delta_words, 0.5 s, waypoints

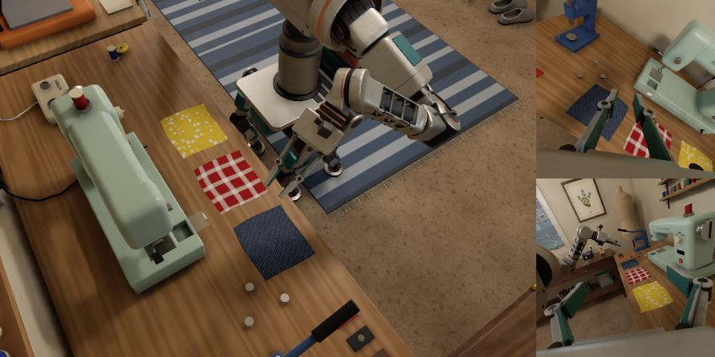R -253 746 1062, 39 12 -91, -92 9 -38, 144. L 36 810 509, -57 62 -54, -78 -21 60, 32. Camera 1014, 1 84 54, 100 -2 0

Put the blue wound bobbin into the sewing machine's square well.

R right 0 tipaway 0 open 1 L left 55 down 152 near 145 ccw 14 tipright 14
